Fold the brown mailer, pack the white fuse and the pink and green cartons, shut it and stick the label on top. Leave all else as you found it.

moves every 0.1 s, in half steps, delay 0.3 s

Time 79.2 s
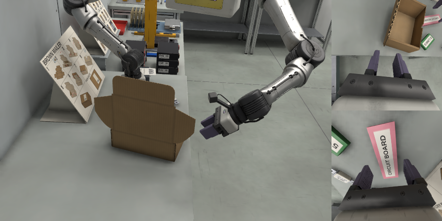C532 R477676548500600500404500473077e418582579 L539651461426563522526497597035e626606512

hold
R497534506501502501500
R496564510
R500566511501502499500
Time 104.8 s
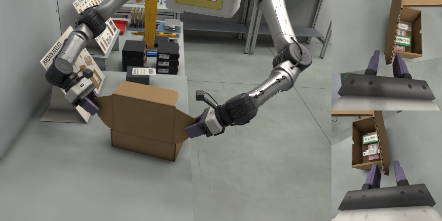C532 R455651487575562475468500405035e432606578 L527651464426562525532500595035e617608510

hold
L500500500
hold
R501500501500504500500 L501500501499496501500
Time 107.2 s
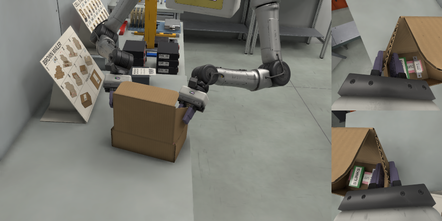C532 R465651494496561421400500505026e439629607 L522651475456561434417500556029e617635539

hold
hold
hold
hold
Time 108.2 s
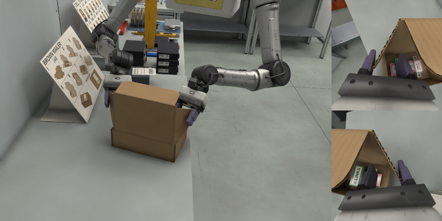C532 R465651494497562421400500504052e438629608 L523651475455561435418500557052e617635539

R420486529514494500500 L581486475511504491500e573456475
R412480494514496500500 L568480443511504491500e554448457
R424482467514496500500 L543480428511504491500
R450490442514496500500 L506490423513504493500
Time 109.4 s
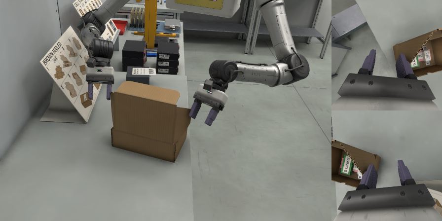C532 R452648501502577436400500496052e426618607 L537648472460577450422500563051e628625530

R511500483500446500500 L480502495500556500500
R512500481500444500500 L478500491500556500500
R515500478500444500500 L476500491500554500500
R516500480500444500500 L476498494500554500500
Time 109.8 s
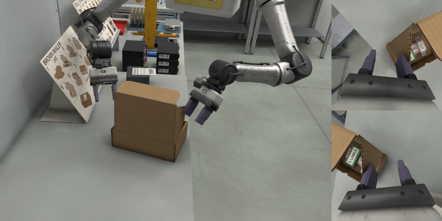C532 R457648497524577440407499463052e422612602 L531648473445577466448500586051e629618523

R518500481500446500500 L474500495500554500500
R521500481500446500500 L473500497500554500500
R523500481500448500500 L472500498500554500500
R523500481501448501500 L470500499500552500500
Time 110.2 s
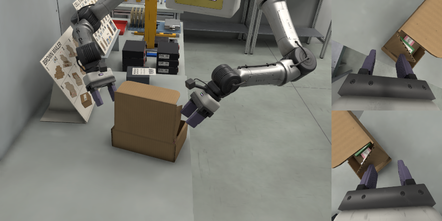C532 R460648493545577454430499429052e424608593 L526648471436577490486501599051e625612516

R524502484498454496500 L472502501502546504500
R525504491492472479500 L473504508505528521500
R524506498489490468460 L479504511509508531460
R514506500494500478460 L489506509508500521460
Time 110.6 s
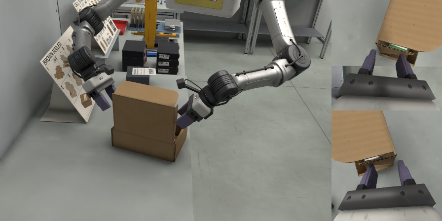C532 R464648490558577472457500410052e428606584 L521647471437576512520500598052e617610512

R504502493498502493460 L494502497503500508460
R495498485 L494498486
R495500485499500501460 L494500486500498500460
R498502490500500500466 L495500490499498499467
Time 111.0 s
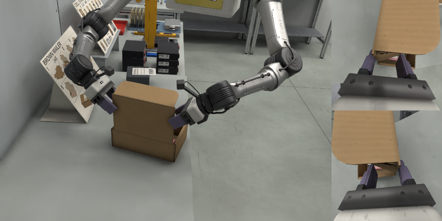C532 R469649489573564476469500405048e434609580 L517648472428565524532500595047e612613513

R498502490 L497500492
R498500490 L495500490500500500500
R495500490 L498500490
L498500493
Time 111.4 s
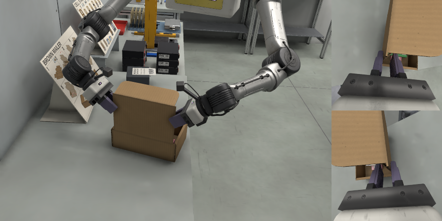C532 R468648486573564476469500405013e435608578 L516648470427565524531501595012e610613513

hold
hold
hold
hold
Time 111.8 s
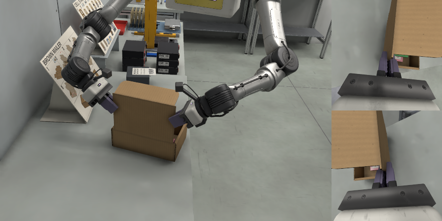C532 R467648484573564477470500405004e436608576 L515648468428564525533500595004e609612512

hold
R496500499
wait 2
R500500508486504506500 L504502507485496505500
R503502520472504509500 L508504518472496509500
R507504528466502512500 L511506527465498511500
R507506528465502511500 L511508527466498512500
R506508525466502510500 L509510525466498512500
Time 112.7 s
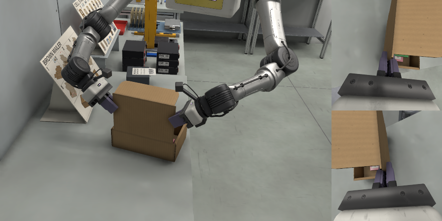C532 R467648485571564472470493405004e434610581 L515648469426564521533507594004e613614514

R506510525468502508500 L509510525468496511500e545516528
R506510525468502508500 L509512525468498511500e542516528
R506512525466502510500 L509514522468498514500e536518531
R506514525466502510500 L509516522468498514500
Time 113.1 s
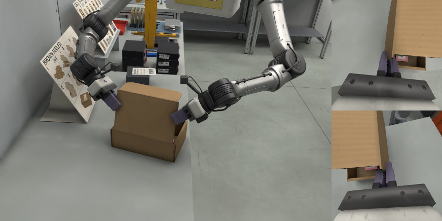C532 R469650490566562457471467410004e430616593 L517649475421561505531533589004e622618520

R505516524466502510500 L509518522468498514500
R505516524466502510500 L509518522468498514500
R505518521468500508500 L509520522469498512500
R505520521468500508500e510524542 L508520521469498512500
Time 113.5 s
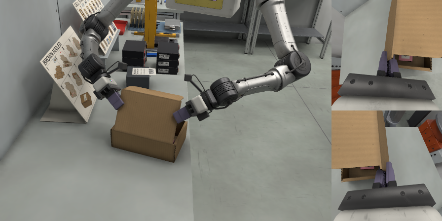C532 R471652495561556444474447419004e430619601 L519651479417555492528553580004e627620524

R505520518469502507521 L506520517469498512500
R502512513480502503500 L506514511482500508500
R500506506
L503502500500498503500
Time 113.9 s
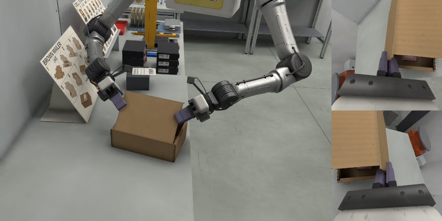C532 R472656499557544430481425437004e432626612 L520656483413543478522575562004e632626533

hold
hold
L497502503
hold
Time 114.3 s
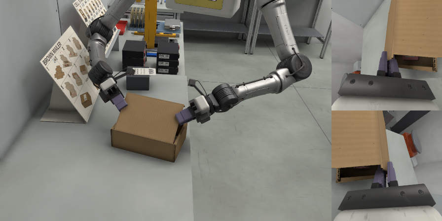C532 R472657500556540428482421442012e433627614 L521657484412540476520579558004e633626533

R499496507
R480482542
R464470579
R469478594504508507500 L497502503
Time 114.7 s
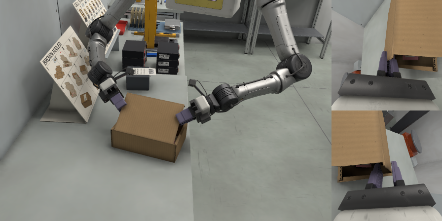C532 R472657500556540427481421442025e433627614 L521657484412540475520579558004e633626534

R493490587509516514500e467472582
R511494579509522517475e511508585
R526498580511524521500e558546593
R541504577512528522500e589564584
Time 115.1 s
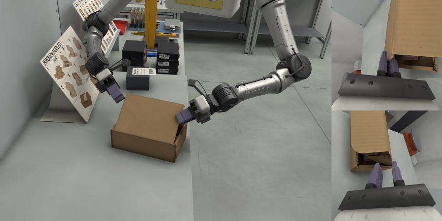C532 R467653514553542427481422441025e426622626 L521657484412540475520579557004e633626534

R566508540513532524500e621584540
R588510500515534525500e651594488
R602510470514536526500e673590451
R606512463515536528500e679572435
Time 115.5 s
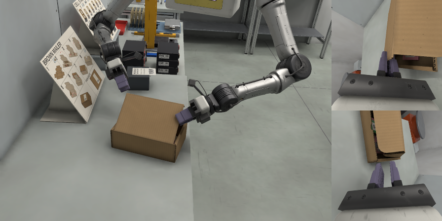C532 R473653532530556423482424438010e441633646 L521657484412540475520579557004e633626534

R609512463518536528500
R611510461516534526500
R615506460511526521500
R611508458506516514500
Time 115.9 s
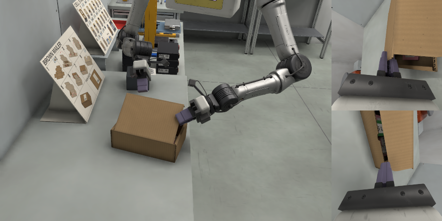C532 R493655527499567425480427435000e476648634 L521657484412540475520579557004e633626534

R573520445504508507500 L500504503497500503500
R533532432 L500506506494500503500
R499534434 L499506504494500503500
R488532445 L500504503496500504500
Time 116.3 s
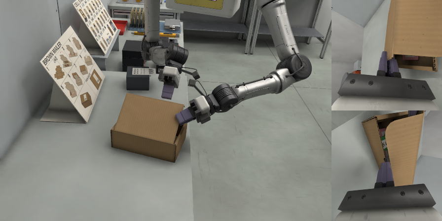C532 R516657518478570432478429433000e500648621 L521657484412540475520579557004e633626534

R489522465 L500504503
R494510483 L502506504496500504500
R499506499 L502510507489500506500
R500506503 L502516510482500508500
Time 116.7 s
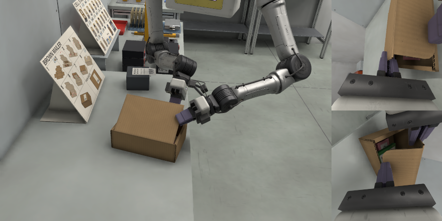C532 R517664506477571433478429433000e500647612 L521658485411537473519582553004e633627535

R502504507 L502520513476502511500
R503500508 L503522511473502511500
L503514508485500508500
L502506504494500503500
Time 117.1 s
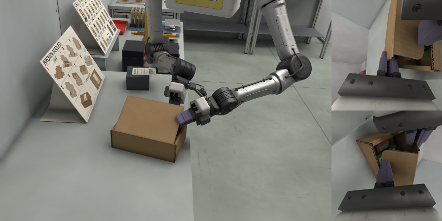C532 R516666505477571433478429433000e500647612 L521660486410531470516588544004e634626535

hold
hold
hold
R489466517515498495500
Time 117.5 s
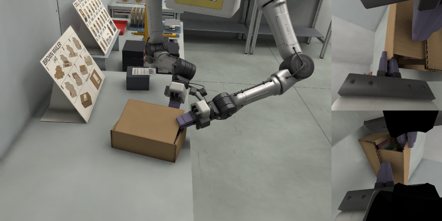C532 R517666506477571433478429433000e500647613 L521662487409525467513593535004e635625533

R478436529532498489500
R474432519536498488500
R473446499535498489500
R471452490534500490500
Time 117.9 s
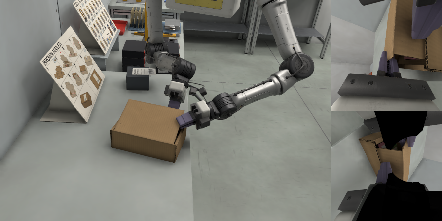C532 R516663507478574436477432430000e500647612 L521662487409524467513593535004e635624533

R473456485532500489500e476476423
R471482475529500489500e468474429
R465508464527500492500
R469522460525500494500
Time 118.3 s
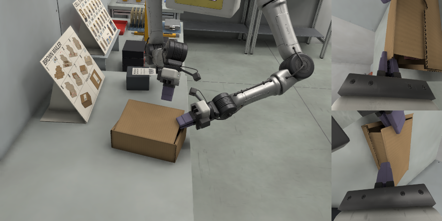C532 R509650508487590459473456414000e499643597 L521662487409525467513593534004e635625533

R472524460522500494500 L500500503501500501520
R482534475
R493542493504500498500
R500532506
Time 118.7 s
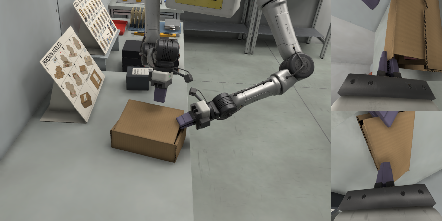C532 R504650502492596475471473408000e495639588 L521662487409525467513593534004e635624533

R500512503 L506498500
L538498486
R500504500 L574496482501500501506
R503518506 L580494523e569456499
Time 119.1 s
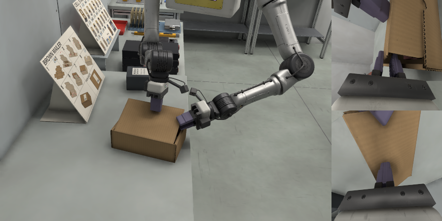C532 R501657499494598480471479407000e494637585 L522662487409525467513593535024e635624532

R506534511 L556492583500502500500e570508563
R503548520 L538494623496508502500e565516574
R502552516 L532490629492514503500e558492552
R502542504 L522486622490518505500e544488535
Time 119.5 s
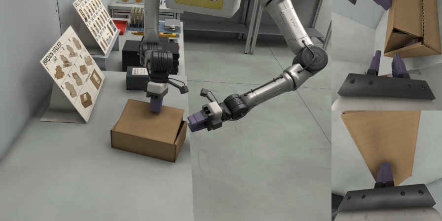C532 R502659499494598480471479407000e494639587 L535661489409524467512593535030e648616533

R501530499 L505486626490520505500e529500536
R499520501 L484490631490520505500
R499514501 L467494628490520505500
R499510501 L457494624490520505500
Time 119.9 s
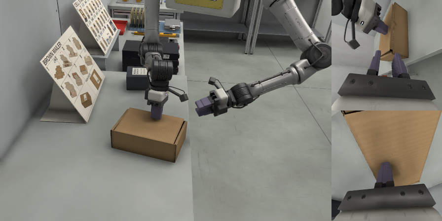C532 R502668501493598480471479407000e494640590 L541659515405521475514595529030e658616543

R499510501 L453494623490520505500
L451496622490518505500
L451496622490518505500
L453496623490520505500
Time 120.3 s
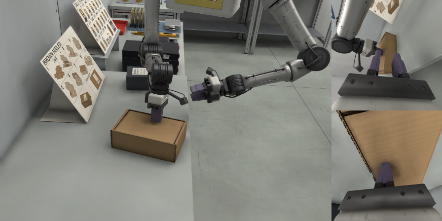C532 R502670501494598480471479407000e494640590 L535658538403518486514597521030e657623553

L454494622490520505500
L454494622490520505500
L454496622492518503500e458532571
L453496620492518503500e455528571
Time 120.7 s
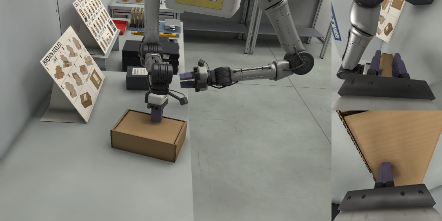C532 R502670501494598480471479407000e494640590 L525657564401514498513598512030e651633569

L454496622492518503500e453524571
L456496620494514503500e453516588
L457496613e456508605
L471498577e471502577
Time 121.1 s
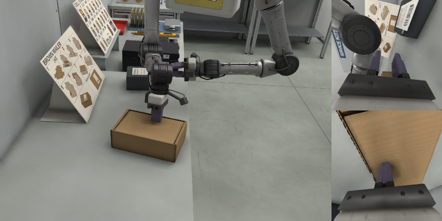C532 R502670501494598480471479407000e494640590 L514656593401511512511599503030e639641588

L488500530e490500531
Le500500503
hold
L501504501
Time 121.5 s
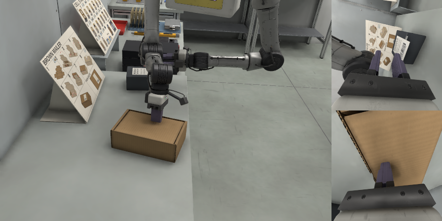C532 R502670501494598480471479407000e494640590 L506655612402510516510599500030e633642603

L499542499
L496584493
L485582486
L474552489
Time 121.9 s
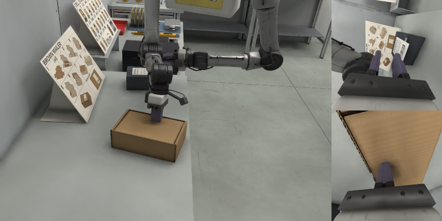C532 R502670501494598480471479407000e494640590 L506656612402510516510599500030e633642602

L460522498
L455506499500500500470
R500502503 L467500500
R500496503
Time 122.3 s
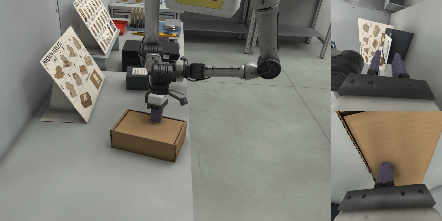C532 R502670501494598480471479407000e494640590 L502671610402510516510599500030e624646584

R500494503
Le503500514
hold
hold
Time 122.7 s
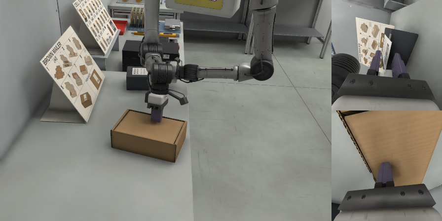C532 R502670501493598480471479407000e494640590 L497671610402510516510599500021e620647585

hold
Le502500513
hold
hold
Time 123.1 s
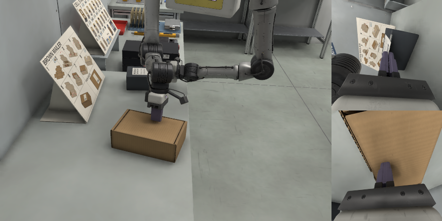C532 R502669501493598480471479407000e494640590 L497670610402509516509600500000e620647586

hold
hold
Le502498510
hold
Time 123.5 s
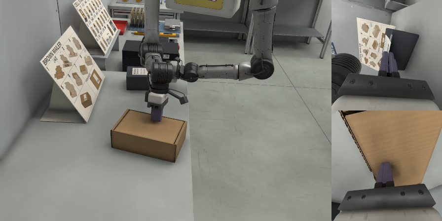C532 R502669502493598480471479407000e494640590 L497670610402509516509600500000e621647588

hold
hold
Le502500507
hold
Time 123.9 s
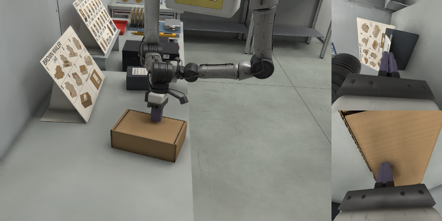C532 R502669501493598480471479407000e494640590 L497670610402509516509600500000e621647589

hold
Le500500508
R499498499 L503504500
R491476497 L531480502
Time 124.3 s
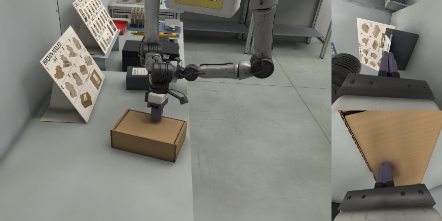C532 R502670502493598480471479407000e494640590 L497670610402509516509600500000e621647590

R481450491 L569448502
R464444480 L602428494e596470448
R444456472 L597426479e589464435
R414462466 L568438446500500500500e568466422
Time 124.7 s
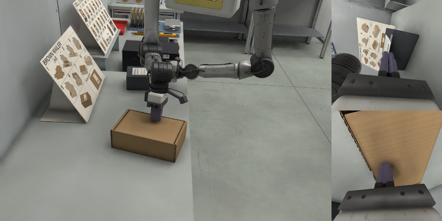C532 R500666501493598480471479407000e493639588 L500667610402509516509600501000e628645589

R403466463 L541458415
R405470460 L523478388500492500500
R411468460 L512488374500480500500
R437478476 L503496371501468501500
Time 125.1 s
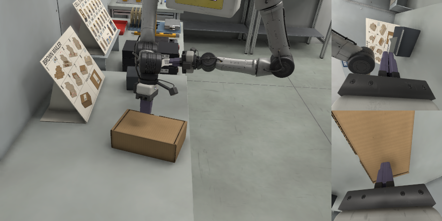C532 R489658496493598480471479407000e487636583 L517654605402511516511599500000e641640578

R471492492 L500498371501460499500
L503500371501456499500
L504498367501454499500
L506500365501454499500
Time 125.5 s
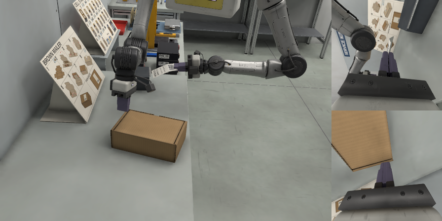C532 R471651489494598480471479407000e477630576 L520651576401511500511599502000e647636571

R500500500 L504498367501454499500
L504500367503454497500
L504500367503454497500
L490500370501456499500
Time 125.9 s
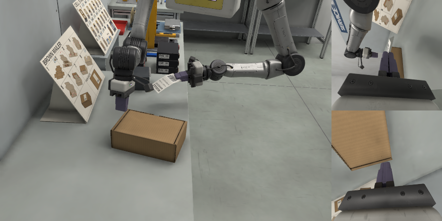C532 R471652489493598480471479407000e477630576 L521651548406512469511599507000e644638577

L472502378501456499500e411532493
L439504401501454499500
L412508428503454497500
L391512452503454497500
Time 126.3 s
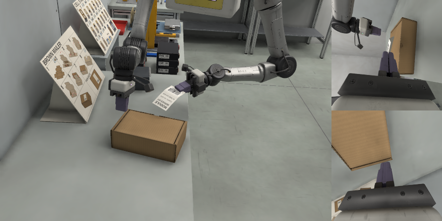C532 R472652489493598480471479407000e477630576 L520651521420514442509599511000e631644577

L389512467503456497500
L420508483501470499500
L463502495
hold
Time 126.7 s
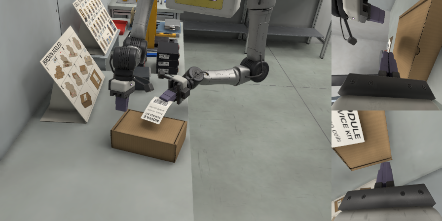C532 R471652489493598480471479407000e477630576 L502652506443516419506599515000e595649586

hold
hold
hold
hold
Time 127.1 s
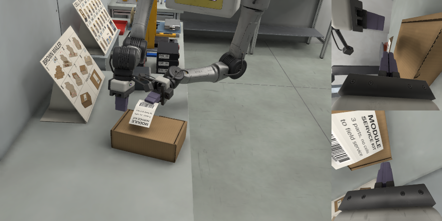C532 R472652489494598480471479407000e477630576 L495653505451516414505599516000e587648588

L499500501
hold
hold
hold
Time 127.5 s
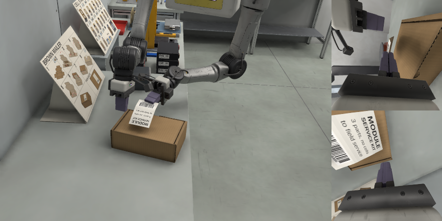C532 R471652489493598480471479407000e477630576 L495653505451516415505599516000e587648588

hold
R534508488 L501516499501498499500
R567516478e545496484 L504530498
R587518472e556494481 L507538498
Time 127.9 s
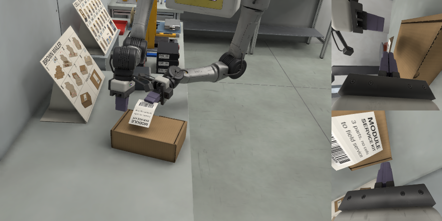C532 R471652489493598480471479407000e477630576 L494653505451516415505599516000e587648588

R580522476 L508538497
R548540484 L503538500e504500496
R515558495 L499534501
R500558500 L500528500
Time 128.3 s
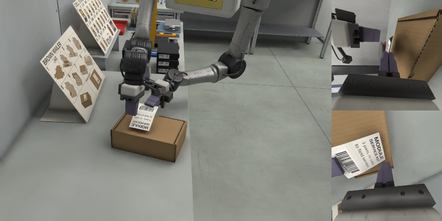C532 R485655484494598480471479407000e486629572 L495659505452517414506598517000e586648589

R499546501499500499500 L500520500
R500530500 L500512500
R500522500
R500514500
